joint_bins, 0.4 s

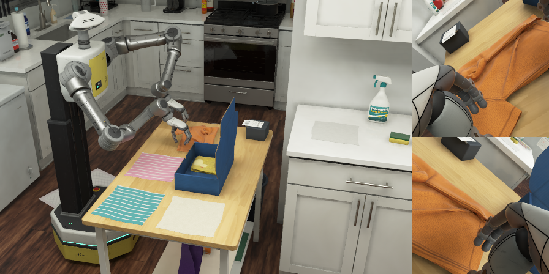R joints 41 35 -61 114 17 -85 72, 609 -91 53, 1 0 -100, 100 5 1, 37, tips 14 24 134, 25 77 135, 7 78 136, -11 78 131. L joints 95 42 -116 118 -142 63 -57, 532 125 53, 1 0 -100, -100 -5 -1, 40, tips 14 -23 134, 25 -79 135, 7 -79 135, -11 -80 131. Torso joints 740. Base. Camera 1223 -2333 1245, -19 87 -45, 98 21 0

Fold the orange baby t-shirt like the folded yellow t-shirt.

127 128 128 128 128 128 128 92 128 128 128 128 128 128 128 128 128 128 128 128 126 127 128 129 127 130 130 97 128 128 128 128 128 128 128 128 128 128 128 128 128 128 128 128
